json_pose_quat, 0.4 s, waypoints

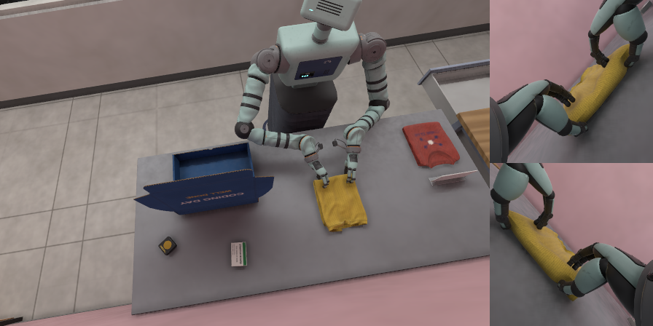R 570 -35 827, 49 14 -86, 83 24 51, 31, tips 13 21 103, 18 63 105, 3 66 104. L 563 86 828, 50 -10 -86, -84 17 -51, 43, tips 13 -12 104, 17 -68 105, 3 -69 105. Base. Camera 886 -379 1889, -40 0 -92, 12 99 -6
{"right": {"position": [0.570, -0.035, 0.827], "rotation": [0.160, 0.579, 0.771, 0.211], "gripper": 0.031, "thumb": [0.013, 0.021, 0.103], "index": [0.018, 0.063, 0.105], "middle": [0.003, 0.066, 0.104]}, "left": {"position": [0.563, 0.086, 0.828], "rotation": [0.165, -0.610, 0.747, -0.204], "gripper": 0.043, "thumb": [0.013, -0.012, 0.104], "index": [0.017, -0.068, 0.105], "middle": [0.003, -0.069, 0.105]}, "base": [0.000, 0.000, 0.000]}

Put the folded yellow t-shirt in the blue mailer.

{"right": {"position": [0.571, -0.035, 0.825], "rotation": [0.164, 0.578, 0.769, 0.217], "gripper": 0.016, "thumb": [0.014, 0.033, 0.101], "index": [0.018, 0.053, 0.103], "middle": [0.003, 0.061, 0.104]}, "left": {"position": [0.565, 0.087, 0.826], "rotation": [0.170, -0.609, 0.746, -0.208], "gripper": 0.034, "thumb": [0.013, -0.018, 0.104], "index": [0.017, -0.062, 0.105], "middle": [0.003, -0.065, 0.105]}}
